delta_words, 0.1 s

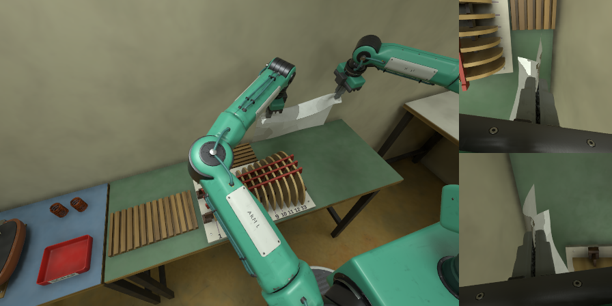R 418 541 762, -7 97 22, 29 23 -93, 2. L 124 550 668, -7 97 23, -12 -24 96, 2. Base. Camera 1646, -4 76 65, 100 5 0

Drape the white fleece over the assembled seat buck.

R left 56 near 17 tipaway 0 close 2 L left 55 down 4 near 17 tipnear 1 B500500500
